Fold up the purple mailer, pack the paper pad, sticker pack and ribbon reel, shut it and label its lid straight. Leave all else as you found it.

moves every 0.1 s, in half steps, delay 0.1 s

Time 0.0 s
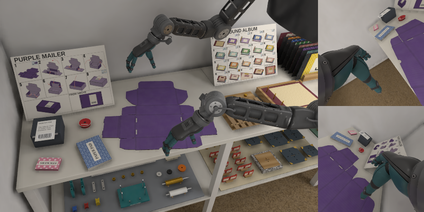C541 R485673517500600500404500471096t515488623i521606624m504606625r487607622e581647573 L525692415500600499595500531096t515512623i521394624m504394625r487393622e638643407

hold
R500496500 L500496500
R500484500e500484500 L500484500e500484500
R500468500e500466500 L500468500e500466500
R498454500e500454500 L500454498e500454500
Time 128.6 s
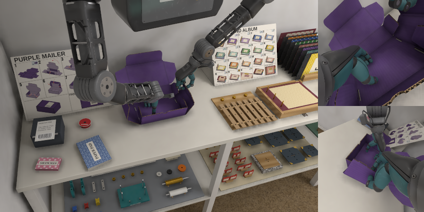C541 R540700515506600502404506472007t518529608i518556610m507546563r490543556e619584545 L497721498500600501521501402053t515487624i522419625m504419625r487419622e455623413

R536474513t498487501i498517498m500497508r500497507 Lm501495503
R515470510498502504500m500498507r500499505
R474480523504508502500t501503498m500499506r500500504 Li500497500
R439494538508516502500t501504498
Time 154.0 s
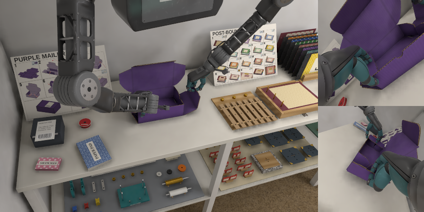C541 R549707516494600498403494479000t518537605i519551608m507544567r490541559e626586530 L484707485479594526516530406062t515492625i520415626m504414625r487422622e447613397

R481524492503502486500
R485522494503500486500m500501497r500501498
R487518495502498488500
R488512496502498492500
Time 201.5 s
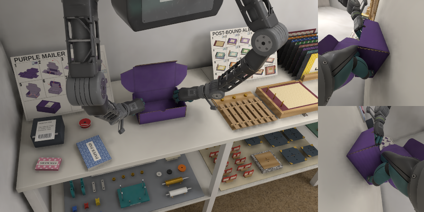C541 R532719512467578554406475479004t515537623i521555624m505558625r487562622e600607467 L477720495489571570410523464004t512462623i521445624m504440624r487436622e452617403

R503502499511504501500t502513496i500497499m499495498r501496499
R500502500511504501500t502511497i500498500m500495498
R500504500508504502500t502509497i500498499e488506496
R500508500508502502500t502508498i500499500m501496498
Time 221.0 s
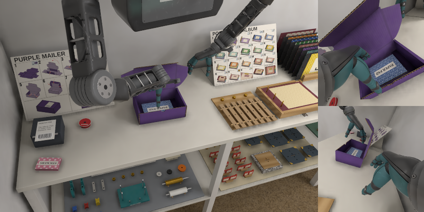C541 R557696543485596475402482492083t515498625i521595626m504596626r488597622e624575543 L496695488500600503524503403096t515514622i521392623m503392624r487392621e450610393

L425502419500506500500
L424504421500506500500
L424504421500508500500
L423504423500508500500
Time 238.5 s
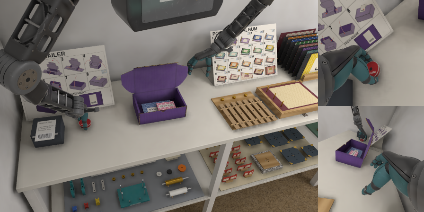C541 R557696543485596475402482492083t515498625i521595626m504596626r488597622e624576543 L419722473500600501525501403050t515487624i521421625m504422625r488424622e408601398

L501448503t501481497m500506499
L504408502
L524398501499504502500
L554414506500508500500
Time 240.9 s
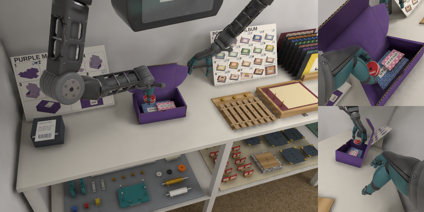C541 R557696543485596475402482492083t515498625i521595626m504596626r488597622e624575543 L494702497500600503490503400049t515485624i521421625m503421625r488427622e433620411

L497560501
L499558502
L500548500
L500534500
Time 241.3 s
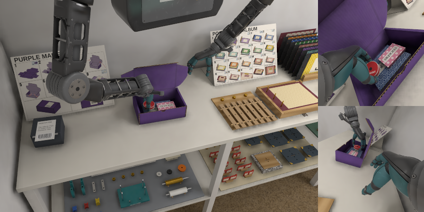C541 R557696543485596475402482492083t515498625i521595626m504596626r488597622e624575543 L494715497500600502490502400049t515485624i521421625m503421625r488427622e436623414

L500518500
hold
hold
Lt500486498i500508499m501505499
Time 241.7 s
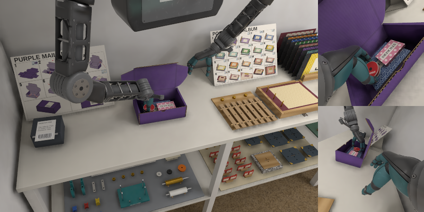C541 R557696543485596475402482492083t515498625i521595626m504596626r488597622e624575543 L494717497500600502490502400049t515486624i521421625m503422625r488427622e437623415

Lt500495500i500503500m500502500
Lt500501500i500499500m500499500r500499500
Lt500503500i500497500m500497500r500496500
Lt500505500i500495500m500495500r500494500
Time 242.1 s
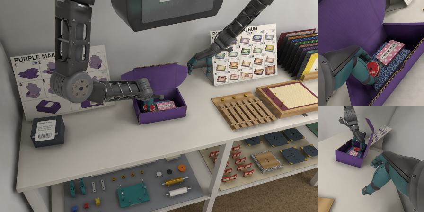C541 R557696543485596475402482492083t515498625i521595626m504596626r488597622e624575543 L494717498500600502490502400051t515487624i521420625m504421625r488426622e437623415

Lt500512500i500488500m500488500r500486500
Lt500514500i500491500m500491500r500486500
Lt500514500i500495500
Lt500511499
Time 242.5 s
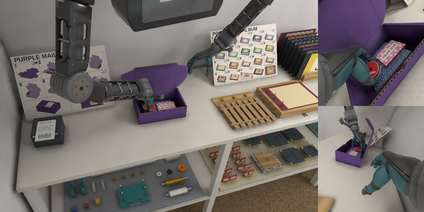C541 R557696543485596475402482492083t515498625i521595626m504596626r488597622e624575543 L494717498500600502490502400068t515493624i521409626m503410625r488413622e437623415

hold
Lt500501500
Lt500491501i500503500m500502500
R496500498 Lt501484501i500506500m500504500
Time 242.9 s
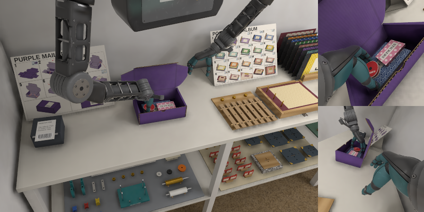C541 R557696543485596475402482492083t515498625i521595626m504596626r488597622e624575543 L494718498500600503490503400079t515503624i521409626m504409625r488409622e437623415

R476500494 L497508496t501479501i500508500m500506500
R454500489 L498514499m500504500
R441500487 L496518500t501487500i500503500m500501500
R449500482 L496524500t501491500i500501500m500499500
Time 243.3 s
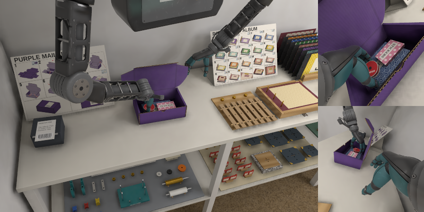C541 R551696541485596475402482492083t515498625i521595626m504596626r488597622e623578544 L494717497501600502490502400068t514497624i521414625m504414625r488409622e437623416

R480500460504500502500 Lt501493500i500499500m500498500
R510500439507502504500 L495524497501500503500t501494501i500497501m500497501
R519500433512508507500 Lt501494501
R510500442516516508500e525498452 Lt501495501i500495501m500497501
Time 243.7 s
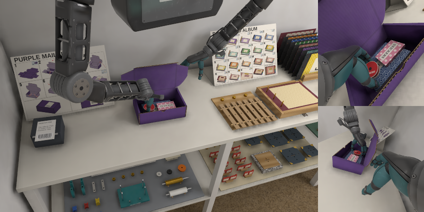C541 R547696534484596477402481492083t515498625i521595626m504596626r488597622e624579542 L494718498501600502490502401069t514499624i521416625m504414624r488409622e437623416

R500500445519520508500e524506442 Lt501495501
R488500451520520509500i501502499m500500499e523514426 Lt501496501i501494500
R479502450523520508500e522524403
R464502449524524506500i503506499 Lm500498500
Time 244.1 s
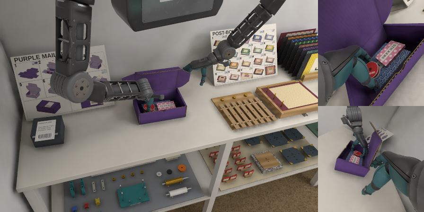C541 R547697523476597492403476502081t515498625i519592626m504596626r488597622e629580530 L494717498501600503490503401070t513500624i520417626m504412625r488409622e437623416

R453502448525528504500i503508499
R441502453524530501500i503509499 Li501493500
R432506457523530499500i502508499 Lt502496500
R425508476525530495500i501503500m502508500 L493524492
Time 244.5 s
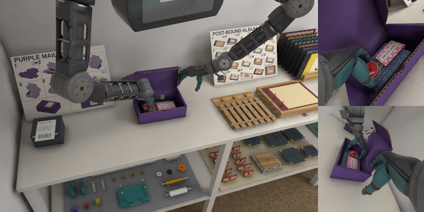C541 R540697514475596513405473516080t515498625i522596625m502589625r488597622e629587497 L494717498501600502490502400070t513500624i520417626m504411625r488409622e437623416

R435510495524530493500i499498500m502506500
R441508517522530493500i499496501m501502501r500504499
R449506527519526494500m500499500r500505499
R468502522512516495500r499506499
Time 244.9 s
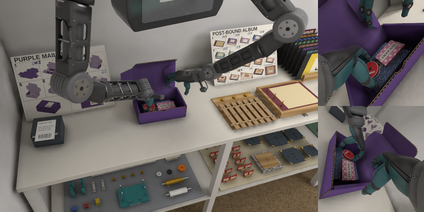C541 R526700513485593535410472534084t515498625i522597625m505598626r488592622e606595458 L494718498501600502490502401071t514499624i520415625m504410625r488409622e437624416

Rr499508499
Rr499510499
R494498508502500501500r498511499
Rr498512499
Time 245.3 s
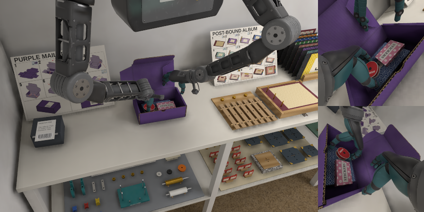C541 R524700514488592538411473537083t515498625i521596626m504596625r488591621e603595455 L494718498501600502490502401071t514498624i520415625m504410625r488409622e437624416

R493498505499502502500t500505500i500496500m500494500r499498500 Lt501498501
R492496489491504500500t500511500i500489500m500488500r499489500 Lt501499501i501494500m500499501r500498500
R489494469485508499500m500488500r499488500 Lt501502501i501491500m500496501r500496500
R490496459481512497500t500510500i500490500m500488500r499488500 L495520493t501504501i500489500m500494501r500495500
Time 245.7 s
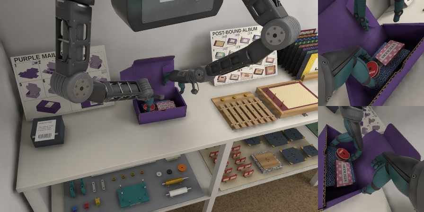C541 R523699513489592536412474539073t515503625i521591626m504590625r488587621e602595454 L494718498501600502490502401071t514499624i521415626m504410625r488409622e437624416

R488498462480512496500t500510500i500490500m500488500r500488500 L493516492t501504500
R485500474480512496500t500509500i500489500m500488500r500490500 L493506492m500491501
R479500484481514497500t500509500i500488500m500488500r500495500 L494492490502502501500t501505499i500499500m500491500
R475502491480516499500t500510500i500494500m500495500r500497500 L497452489503508499500m500492500e475484478
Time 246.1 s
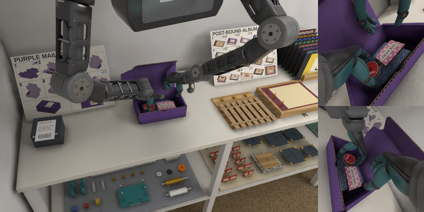C541 R522699505494597524415483550046t515515625i521578626m504575625r487570621e595591446 L494717498500600502490502400080t515501625i521404626m504408625r488404622e436624416

R475504496481516497500t500509500i500493500m500496500r500499500 L497412489505518498500t500501500m500498500e450474471
R478510499483516498500t501506499i499493499m500497500 L481404485505528498500t500499500m500502500
R479516505483516498500t501515496i499487497m500494498e452512488 L455420483505532496500m500503500
R483524511483516498500t500501500i500499500m499500500e455520499 L430450483504536493500
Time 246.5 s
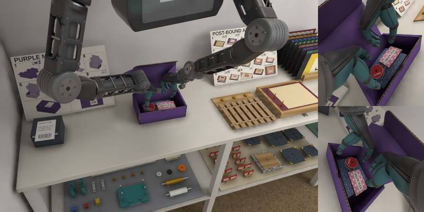C541 R517700503497599511421491561027t515525625i521568626m504568625r487568621e583591440 L492703495501600505479505402086t515503624i521404626m504401625r488404622e426619411

R485534512486516497500e457526504 L415476480502538492500m500501500e365440533
R489550508490512497500m500503501e471536516 L403490482500538491500e360428555
R494560506495506497500e488540527 L403492482500536491500e370420567
R499548502e497532523 L413494485500532491500e391420569
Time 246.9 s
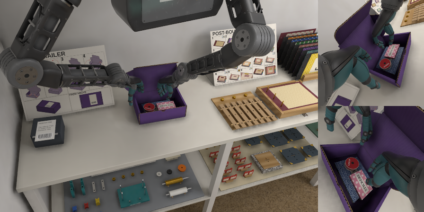C541 R514707504500600501428499570025t515527624i521566626m504567625r487568621e575597441 L476696492507600506454509412084t515502624i521404626m504404625r488404622e399607417

R500528500e501518516 L422496486499530493500e415426566
R503518499 L430498492499528493500e435434563
R500516500 L437498503499526493500
R499516502 L444500511498524492500
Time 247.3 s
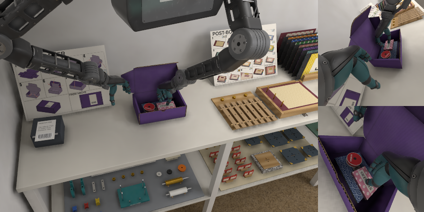C541 R514715505500600500429500570026t515526625i521567626m504568625r487568621e575601445 L460694489514599504435512425083t515502624i521404626m504404625r488404622e380591430

R503518499i500501500 L450500521495524493500
R503518499 L452502543495526493500
R503518499500500500500 L456504562493530492500e489476603
Ri500502500r500501500 L459506578492532489500e501488600
